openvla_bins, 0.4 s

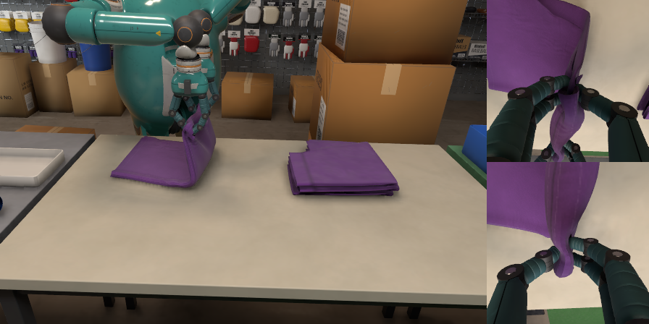R -133 -90 971, -2 89 46, 100 2 -1, 6, tips 0 -15 144, 12 8 146, -12 6 146. L -125 -151 1091, -3 93 37, 100 3 0, 2, tips 0 13 143, 12 -5 145, -12 -6 146. Base. Camera 533, 3 -89 -46

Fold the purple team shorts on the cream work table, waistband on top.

114 127 131 128 128 128 1 128 128 128 128 128 128 128 128 128 114 128 130 128 128 128 0 128 128 128 128 128 128 128 128 128 128 128 128
